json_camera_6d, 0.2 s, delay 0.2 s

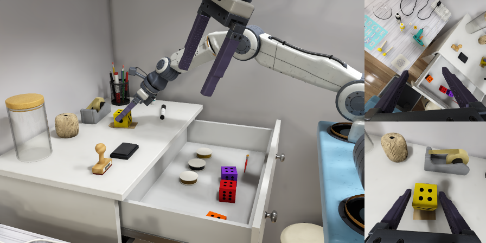R -217 -25 1209, -69 62 37, 16 -36 92, 66. L 23 -79 563, -37 82 45, -40 -57 71, 80. Camera 622, 0 -93 -37
{"right": {"position": [-0.217, -0.025, 1.209], "rotation": [-0.703, -0.695, -0.152, 0.161, -0.364, 0.918], "gripper": 0.066}, "left": {"position": [0.023, -0.079, 0.563], "rotation": [-0.838, -0.083, -0.540, -0.403, -0.572, 0.714], "gripper": 0.080}}

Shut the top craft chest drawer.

{"right": {"position": [-0.131, -0.059, 1.193], "rotation": [-0.696, -0.699, -0.161, 0.153, -0.364, 0.919], "gripper": 0.066}, "left": {"position": [0.024, -0.079, 0.562], "rotation": [-0.838, -0.083, -0.540, -0.403, -0.573, 0.714], "gripper": 0.080}}
